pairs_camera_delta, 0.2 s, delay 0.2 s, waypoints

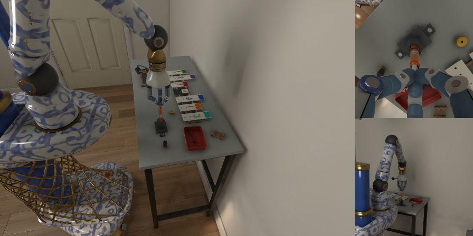R -72 -65 751, -2 73 69, 85 -34 39, 0, tips 0 -5 146, 6 6 146, -5 5 147. Base. Camera 620, 3 -73 -68

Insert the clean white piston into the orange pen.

position x=+0 y=+9 z=+9 rotation rx=+0.0 ry=-0.1 rz=+0.1 thumb thumb_x=+0 thumb_y=+5 thumb_z=-2 index index_x=-7 index_y=-6 index_z=-4 middle middle_x=+8 middle_y=-6 middle_z=-5 | base forward=+0 left=+0 turn_left=+0.0
